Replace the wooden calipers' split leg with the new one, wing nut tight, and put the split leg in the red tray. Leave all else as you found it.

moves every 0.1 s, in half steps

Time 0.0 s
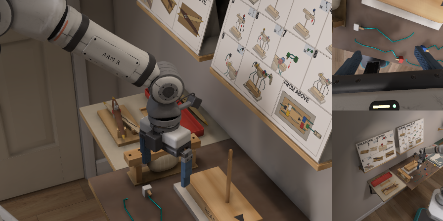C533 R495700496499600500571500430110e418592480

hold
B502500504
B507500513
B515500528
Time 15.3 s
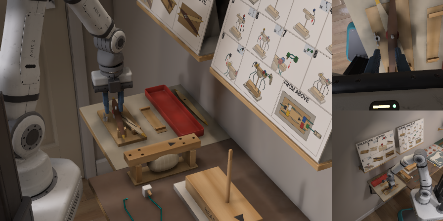C533 R459724598499600499597502524030e425593551

R524502487498514499500
hold
hold
hold
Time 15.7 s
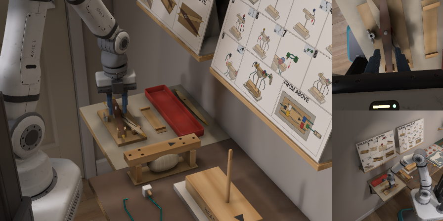C533 R461724597499600498598501519030e426593551

R501512498502500499500
R501524498
R500524500
R500514500
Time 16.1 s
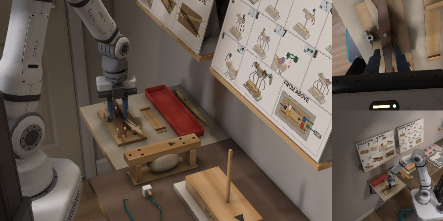C533 R461728597499600499598501519030e428594553

hold
R499500498
R500500500500500500470
hold
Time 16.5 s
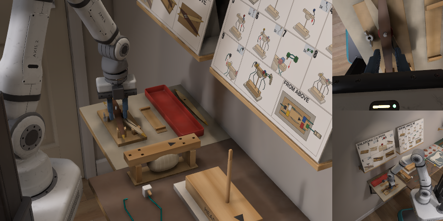C533 R461729597499600499598501519030e429594554

R500500500
hold
hold
hold
R500498500
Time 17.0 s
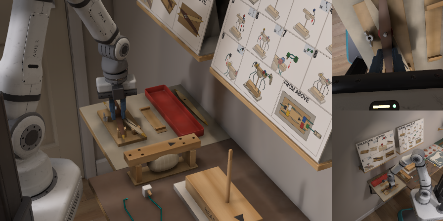C533 R461729597499600499598501519018e429594554

R500492500
R500484500
R500478500
R502474499
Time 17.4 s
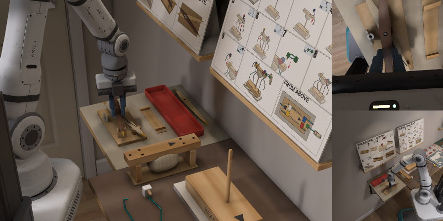C533 R461725597499600499598501519018e427593552

R518480506500496500500
R539490514500490500500
R562504523500484500500
R576512527500482500500
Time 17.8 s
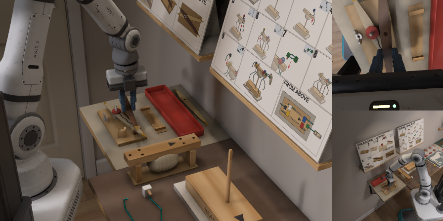C533 R471724600499600499596501528018e430594553

R580522528500482500500
R576532527500482500500
R555536520501486498500
R534534512501492498500
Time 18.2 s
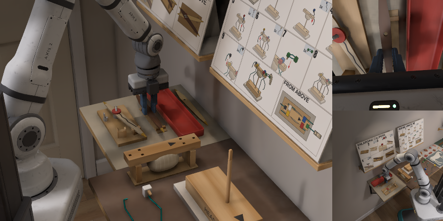C533 R484730605499600499593502538018e442601561

R516526504
R504520501
R501512502
R498506501500500500515
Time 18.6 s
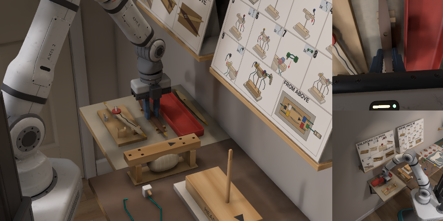C533 R486734606499600499592501539018e445604563

R500502500500500500512
hold
hold
hold
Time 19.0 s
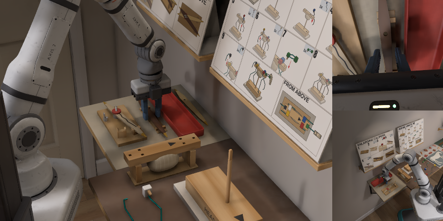C533 R486735606499600499592501539030e445604564

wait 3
R500490500
R498480499500498500506
R485470500500496500500
R467462501500492500500
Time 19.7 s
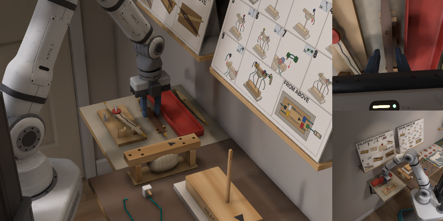C533 R485731605499600499592501540035e442602562

R438460502500486500500
R416462504500482500500
R406476505500480500500
R410490504501480502500
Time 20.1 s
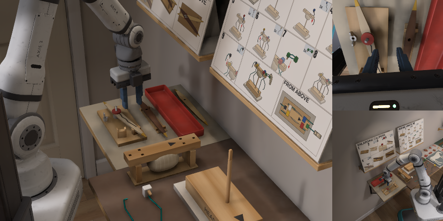C533 R469724606500600499586500551036e431596557

R435506503501484502500
R463516502
R485514500499496502500
hold
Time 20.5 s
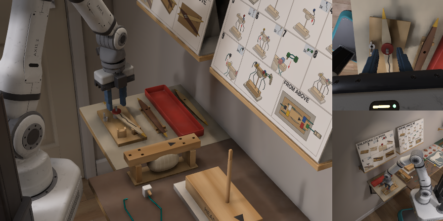C533 R459726606499600499582501558036e427595557

R500500500500500500500
hold
hold
R500510500
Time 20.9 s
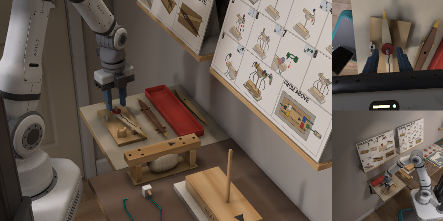C533 R459726606499600499582501558036e427595557

R500522500
R500520500
R500510500
R500504500
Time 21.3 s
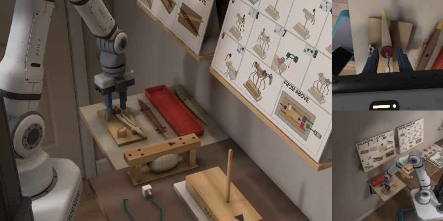C533 R459729606499600499582501558036e429596559

hold
hold
R500498500500500500464
hold
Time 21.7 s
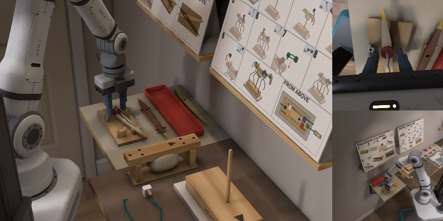C533 R459730607499600499582501558035e429597560

hold
hold
R500498500
R500488500
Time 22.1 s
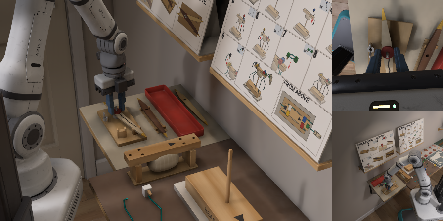C533 R459729607499600499582501558026e429596560

R500476500
R499464498
R501460502
R506474521
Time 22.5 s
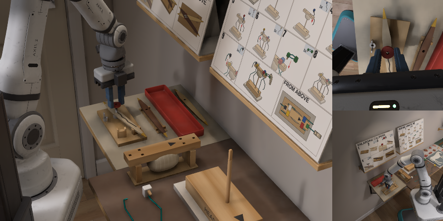C533 R459723607499600499582501558026e426594555

R509498541
R513524555
R515542554
R511546541
